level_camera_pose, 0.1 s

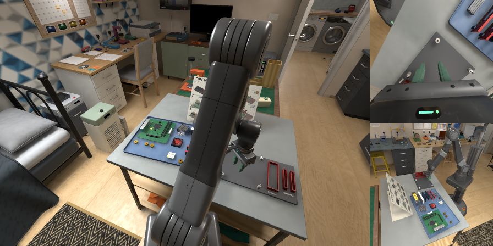R 244 653 455, 1 100 0, -39 1 92, 33. Base. Camera 744, 0 65 76, 100 0 0
R561663364501600500461501592033 B500500500

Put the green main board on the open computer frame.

R548664373500600500453500588033
